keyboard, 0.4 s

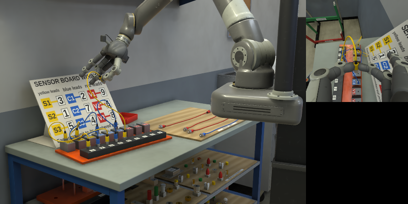R -209 230 1587, -45 79 -41, -67 0 74, 7, tips 0 -18 157, 30 95 176, 0 12 160, -30 95 176. Base. Camera 506, 0 20 98, 100 -1 0

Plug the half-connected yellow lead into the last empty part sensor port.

> a52 f41 s30 k10 e9 j14 x7
